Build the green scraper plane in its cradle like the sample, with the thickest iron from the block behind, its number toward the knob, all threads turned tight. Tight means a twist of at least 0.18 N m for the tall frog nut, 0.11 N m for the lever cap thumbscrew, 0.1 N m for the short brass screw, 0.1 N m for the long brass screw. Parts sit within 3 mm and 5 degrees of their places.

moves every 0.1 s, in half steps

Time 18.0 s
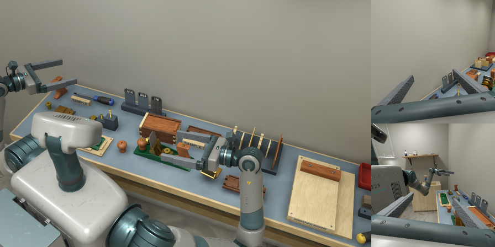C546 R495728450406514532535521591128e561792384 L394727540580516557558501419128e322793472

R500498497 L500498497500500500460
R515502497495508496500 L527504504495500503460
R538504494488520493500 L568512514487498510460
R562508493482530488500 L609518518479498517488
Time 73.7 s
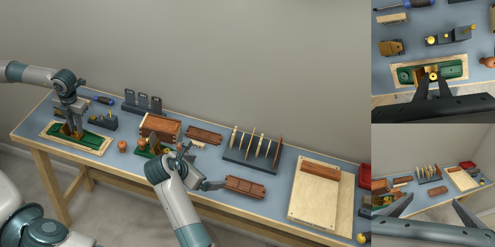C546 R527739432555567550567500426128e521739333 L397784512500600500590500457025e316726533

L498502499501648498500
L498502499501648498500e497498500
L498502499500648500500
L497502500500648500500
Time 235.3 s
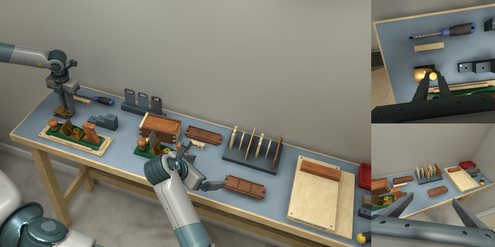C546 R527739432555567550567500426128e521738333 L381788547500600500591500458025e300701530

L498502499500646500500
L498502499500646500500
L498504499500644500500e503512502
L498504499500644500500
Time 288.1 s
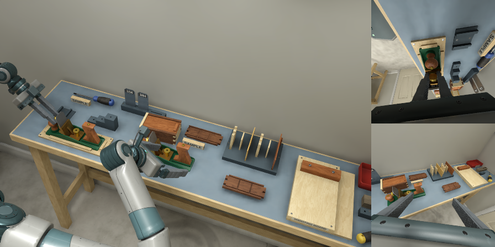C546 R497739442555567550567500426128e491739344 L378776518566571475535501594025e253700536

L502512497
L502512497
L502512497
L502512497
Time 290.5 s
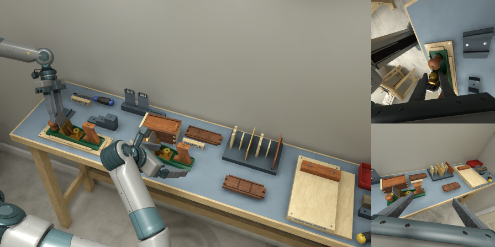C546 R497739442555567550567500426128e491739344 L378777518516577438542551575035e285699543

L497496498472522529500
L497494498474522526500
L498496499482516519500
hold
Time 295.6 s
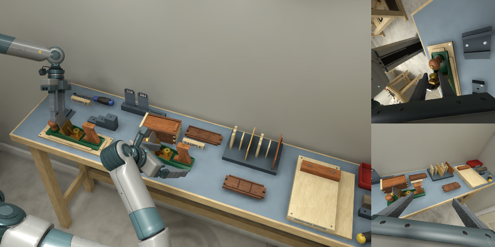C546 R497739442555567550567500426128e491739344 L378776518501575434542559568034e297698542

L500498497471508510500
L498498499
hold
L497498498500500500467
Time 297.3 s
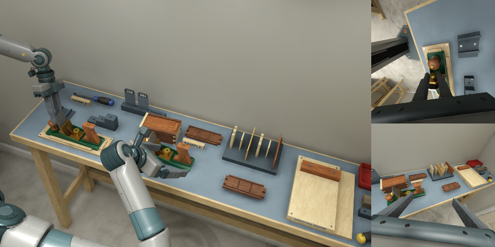C546 R498739442555567550567500426128e491739344 L378777518516591462540529587025e288687540

L498498503542488485500
L498498503542488485500
L498496503540490486500
L499496502530492488500
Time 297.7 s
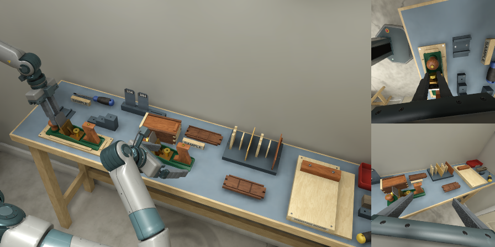C546 R497739442555567550567500426128e491739344 L378777518526595485535506593025e284677535

L499496502518496494500
hold
hold
hold
hold
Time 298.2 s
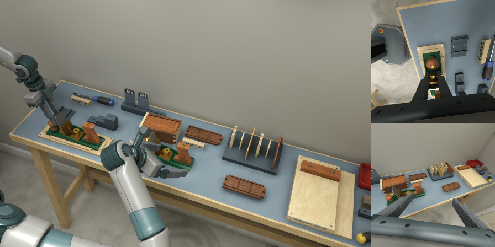C546 R498739442555567550567500426128e491739344 L378777518527596489534501594025e284673534

L498498503501500498510
L498498503501500498508
hold
hold
hold
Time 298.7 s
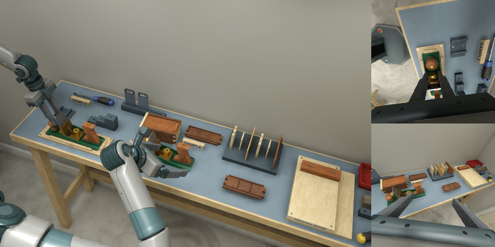C546 R497739442555567550567500426128e491739344 L378777519528596490535500594033e284673534

hold
L487462497
L477424494
L467390481
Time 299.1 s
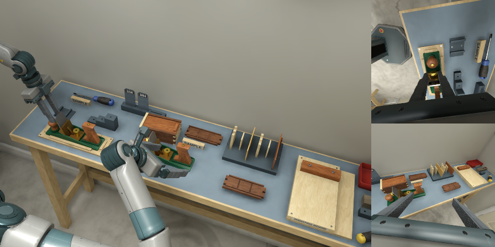C546 R498739442555567550567500426128e491739344 L376770518528596490534500594033e281671533

L466382473
L491398485
L524420514499500502537
L559440547
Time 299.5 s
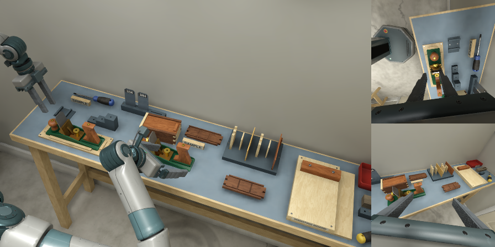C546 R497739442555567550567500426128e491739344 L374755516528596490534500594040e275665528

L576454566
L560470553500500500500
L533482529
hold
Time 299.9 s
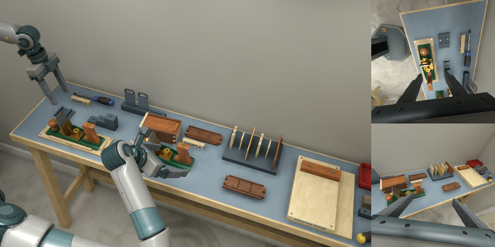C546 R498739442555567550567500426128e491739344 L385749525527596489534501594070e283665529

hold
L497498500
hold
hold
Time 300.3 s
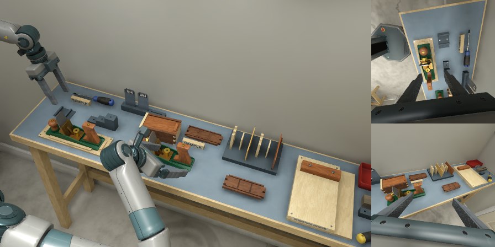C546 R497739442555567550567500426128e491739344 L385749525527596490534500594070e283665529

hold
hold
hold
hold
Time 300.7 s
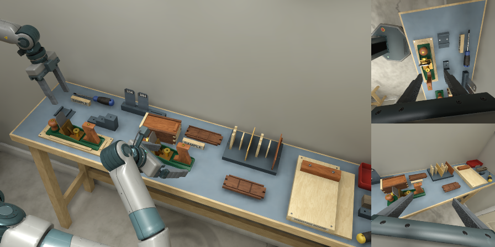C546 R497739442555567550567500426128e491739344 L385749525527596490534500594070e283665529

hold
hold
hold
hold
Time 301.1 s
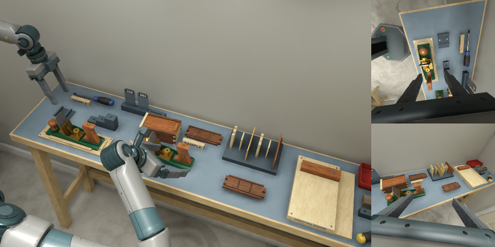C546 R497739442555567550567500426128e491739344 L385749526527596490534500594070e283665529

done
